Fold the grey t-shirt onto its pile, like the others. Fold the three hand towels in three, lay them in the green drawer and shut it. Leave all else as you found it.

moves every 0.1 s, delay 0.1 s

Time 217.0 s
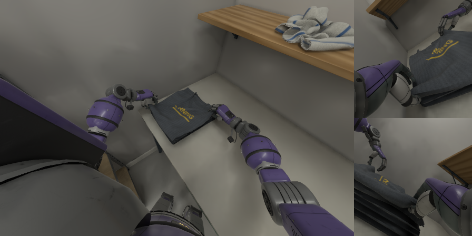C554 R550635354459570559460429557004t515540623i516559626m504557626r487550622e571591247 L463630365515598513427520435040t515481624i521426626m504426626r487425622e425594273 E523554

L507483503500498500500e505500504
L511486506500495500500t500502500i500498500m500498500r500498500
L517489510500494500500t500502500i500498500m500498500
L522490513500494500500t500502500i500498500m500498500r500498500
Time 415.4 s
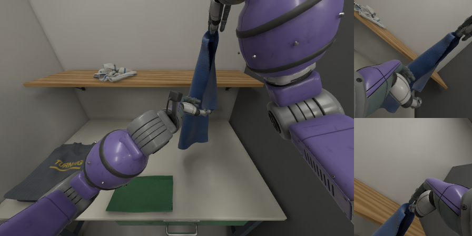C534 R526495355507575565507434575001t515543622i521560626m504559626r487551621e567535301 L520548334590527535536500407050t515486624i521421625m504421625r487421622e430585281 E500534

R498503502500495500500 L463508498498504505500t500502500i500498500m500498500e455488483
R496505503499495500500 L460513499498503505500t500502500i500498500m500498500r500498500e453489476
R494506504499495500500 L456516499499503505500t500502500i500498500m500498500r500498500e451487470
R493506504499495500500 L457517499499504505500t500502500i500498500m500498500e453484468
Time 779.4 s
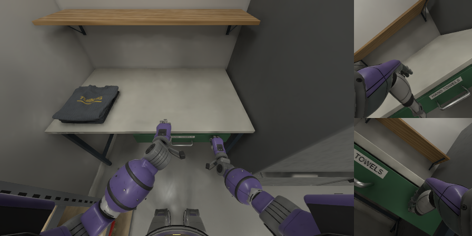C551 R557676339500577564501436577000t515541625i521551626m504547624r487551622e572602241 L488630324500594534500534406096t515512623i521395624m504394625r488393622e435604231 E500552

R500500508
R500500507
hold
hold
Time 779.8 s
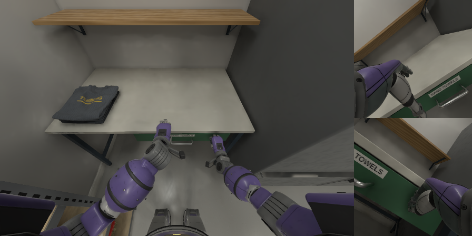C551 R557676342500577564501436577000t515541625i521551626m504547624r487551622e571601244 L488630324500594534500534406096t515512623i521395624m504394625r488393622e435604231 E500552

R500499502
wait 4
R500500503
R500500505
hold
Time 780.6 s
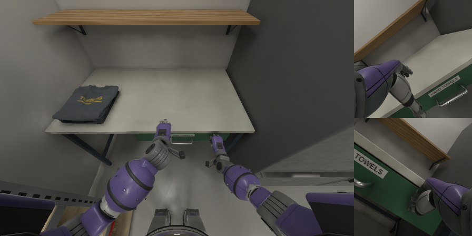C551 R557676342500577564501436577000t515541625i521551626m504547624r487551622e571601244 L488630324500594534500534406096t515512623i521395624m504394625r488393622e435604231 E500552

hold
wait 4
R500499503
R500499505
hold
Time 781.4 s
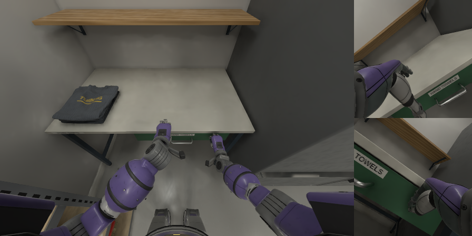C551 R557676343500577564501436577000t515541625i521551626m504547624r487551622e571601245 L488630324500594534500534406096t515512623i521395624m504394625r488393622e435604231 E500552

hold
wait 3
R500500504
R500500505
R500499505
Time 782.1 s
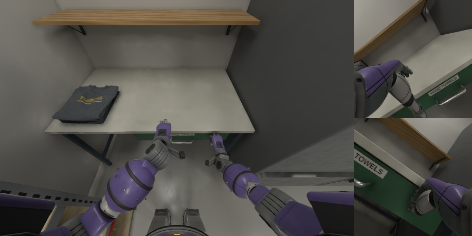C551 R558676344500577564501436577000t515541625i521551626m504546623r487551622e570601246 L488630324500594534500534406096t515512623i521395624m504394625r488393622e435604231 E500552

R500499505500500500500
Rt500503499
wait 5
Rt500504498
hold
hold
R500499498t500505499e500502493
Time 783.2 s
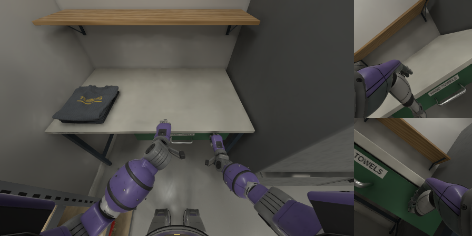C551 R558676344500577564501436577000t515540624i521550626m504545623r487551622e570601247 L488630324500594534500534406096t515512623i521395624m504394625r488393622e435604231 E500552

R500499491
R500500486
R501500484
R500499485499500500500t500501499i500499499m500502500r500502500
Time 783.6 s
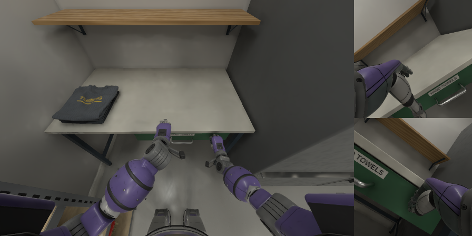C551 R558676341500577564501436577000t515541624i521551626m504549625r487551622e571602242 L488630324500594534500534406096t515512623i521395624m504394625r488393622e435604231 E500552

R500498486498500500500t500499500i500502500m500503501
R500497487498500500500t500492500i500505499m500511501r500507500
R500495487498500500500t500497500i500503500m500505500r500503500
R500494488498500500500t500493500i500508500m500508500r500508500
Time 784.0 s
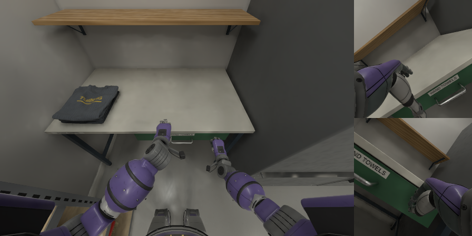C551 R557675335500578562501438578000t515540624i521553625m504553625r487554622e573602235 L488630324500594534500534406096t515512623i521395624m504394625r488393622e435604231 E500552

R500494488t500498500i500504500m500502500r500503500
R500493488498500500500t500493500i500508500m500507500r500508500
R500492488t500498500i500503500m500502500r500502500
R499492489498500500500t500493500i500507500m500507500r500507500
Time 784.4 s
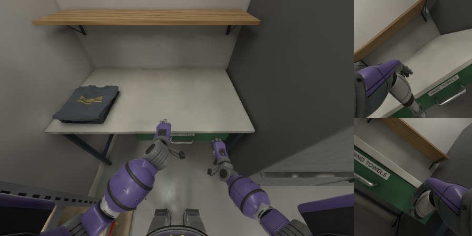C551 R558673330500580560501440580011t515534624i521559625m504560625r487560622e574602227 L488630324500594534500534406096t515512623i521395624m504394625r488393622e435604231 E500552

R500493489498500500500t501498500i500502500m500502500r500502500
R500493489498500500500t500493500i500507500m500507500r500507500
R500492489498500500500t500498500i500502500m500502500r500502500e494500481
R499492490498500500500t500493500i500507500m500507500r500507500e492500482
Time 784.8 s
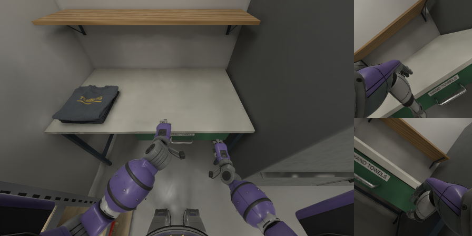C551 R558670325500582557501443582022t515529624i521565625m504565625r487566622e574601219 L488630324500594534500534406096t515512623i521395624m504394625r488393622e435604231 E500552

R500492490498500500500t500498500i500502500m500502500r500502500e491500482
R500492491498500500500t500493500i500507500m500507500r500507500e489500483
R500492490498500500500t500498500i500502500m500502500r500502500e485500482
R499491491498500500500t500493500i500507500m500507500r500507500
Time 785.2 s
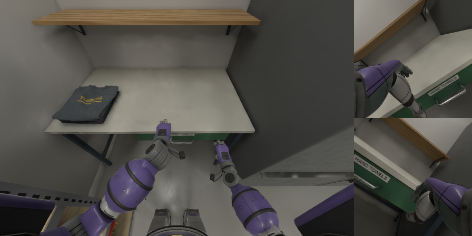C551 R558667320500584555501445584032t515523624i521570625m504571625r487571622e570601212 L488630324500594534500534406096t515512623i521395624m504394625r488393622e435604231 E500552

R499492491497500500500t500498500i500502500m500502500r500502500
R499492491t500493500i500507500m500507500r500507500
R500491491498500500500t500498500i500502500m500501500r500501500
R501490491498500500500t500493500i500507500m500506500r500506500
